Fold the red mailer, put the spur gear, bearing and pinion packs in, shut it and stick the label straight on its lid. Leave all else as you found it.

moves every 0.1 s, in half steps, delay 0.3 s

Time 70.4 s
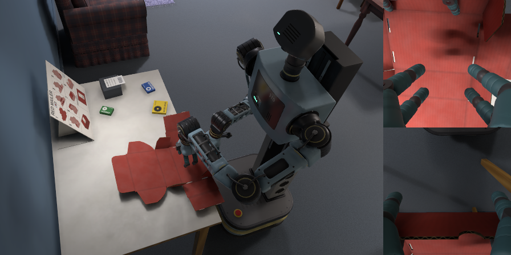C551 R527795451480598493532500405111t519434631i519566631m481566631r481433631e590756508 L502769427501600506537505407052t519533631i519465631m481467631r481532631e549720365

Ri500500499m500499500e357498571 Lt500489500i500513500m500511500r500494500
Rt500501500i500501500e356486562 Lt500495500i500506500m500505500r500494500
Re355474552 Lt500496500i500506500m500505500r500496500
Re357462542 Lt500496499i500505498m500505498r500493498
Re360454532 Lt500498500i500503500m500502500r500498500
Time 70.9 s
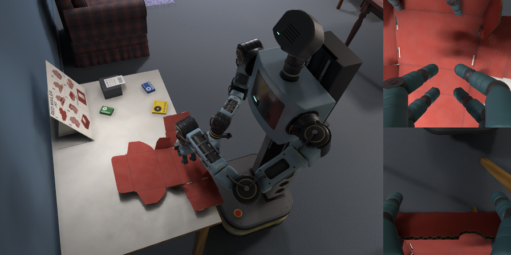C551 R526795450480598493532500405111t518434631i519565631m481566631r481434631e568759522 L501766426502600508539507408017t519515631i519483631m481484631r481517631e549719364

Rt500499500i500499501e366444521
Ri500498501e373438511
Rt501499500e379430503
Rr500505502e386426494
Ri500498500e391420486
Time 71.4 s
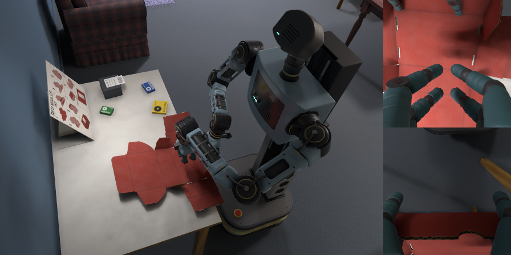C551 R526795450480598493532500405111t518434631i519568631m481566631r481434631e541753529 L501766426502600508539507408009t519512631i519487631m481487631r481513631e549719364

R501506504504498489500i500498500e408426483 L496498494507494498500
R494504504508498475500t500501500i500498500 L484496484519484494500
R490502503513498462500 L474496472531476490500
R489502501516498455500 L466500465538472488500
R489502501517498451500r500504502 L462504462540470488500e524512474
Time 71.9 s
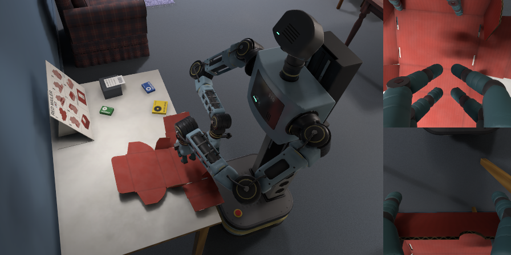C551 R526795450481598494532500405111t519433631i519566631m481566631r481434631e519739528 L501766426503599510540508409010t519513631i519487631m481487631r481513631e549719364

R490502499517498451500m500497501 L460508463540468488500
R490502499517498451500t499500500 L460508463540468488500
R490502499517498451500 L462508464541468486500
R494504500512500458500 L464508464540470488500
R497504501508500471500i500500501m500496502r500502501 L464510464540470488500
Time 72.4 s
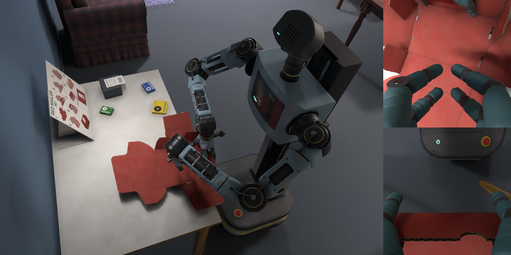C551 R524794450509600504533501406111t519434631i519565631m481567630r481435632e513734525 L494766420506593535558525423010t519513631i519487631m481487631r481513631e553721359

Rt500499500 L464510464540468488500
L464510464540468488500
R503506503r500502501 L463510466540468488500
Rm500496501r500502500 L463510466540468488500
Ri500498501 L465514467540468488500
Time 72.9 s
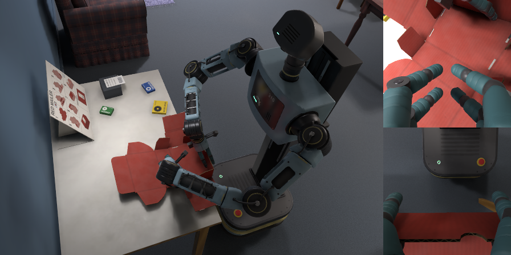C551 R523794450529595510533500406111t518434631i519567631m481567631r481435632e512734520 L486768413504579561575537446010t519513631i519487631m481487631r481513631e557725358

Rt501501500r500501500 L465520467541468486500
L476542473536472489500
L491578484526480492500
Rt500501500 L504586493516488495500
Ri500498500 L506564500507492498500
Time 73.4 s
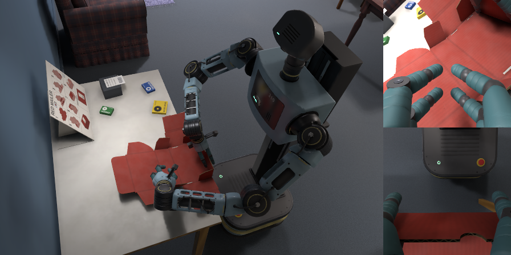C551 R523794450529595510533500406111t519433631i519567631m481566631r481435631e512734520 L479770407495560580587541474010t519513631i519487631m481487631r481513631e558728360

hold
hold
L502502501
hold
Rt500500501m500497502r500501500 L502500501
